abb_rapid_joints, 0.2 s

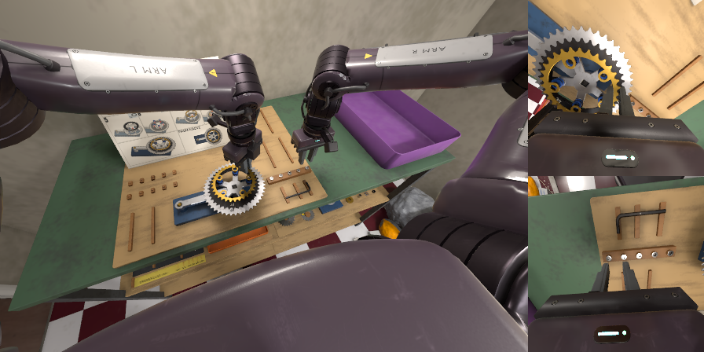R joints 130 55 -134 115 -72 15 -36, 434 -282 935, 0 0 -100, 0 100 0, 23. L joints 117 -5 -114 84 -67 29 35, 455 -84 949, 0 1 -100, 59 -81 0, 9. Torso joints 688. Base. Camera 123 -27 1387, 53 -19 -83, -33 -94 0
T_ROB_R: MoveAbsJ [130.3,55.2,-134.0,115.5,-72.3,15.3,-35.8], vmax, fine, tool0;
T_ROB_R: g_MoveTo 23.4;
T_ROB_L: MoveAbsJ [116.6,-5.5,-113.7,83.6,-66.9,28.9,35.4], vmax, fine, tool0;
T_ROB_L: g_MoveTo 9.1;
Set_torso [687.5];
Set_base [0.0,0.0,0.0];

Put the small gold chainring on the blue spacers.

T_ROB_L: MoveAbsJ [116.7,-5.2,-113.7,83.8,-67.0,28.9,35.3], vmax, fine, tool0;
T_ROB_L: g_MoveTo 0.0;
